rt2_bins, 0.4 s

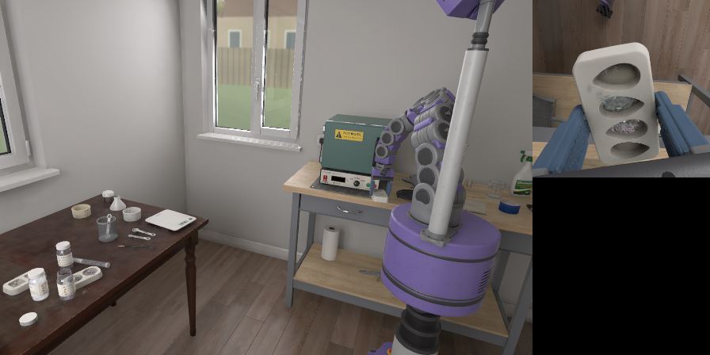R 390 -296 240, 0 1 -100, 78 62 1, 67. Base. Camera -341 1190 820, 68 -66 -32, -69 -72 4

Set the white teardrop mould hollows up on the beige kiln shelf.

0 128 128 128 128 128 128 100 65 165 87
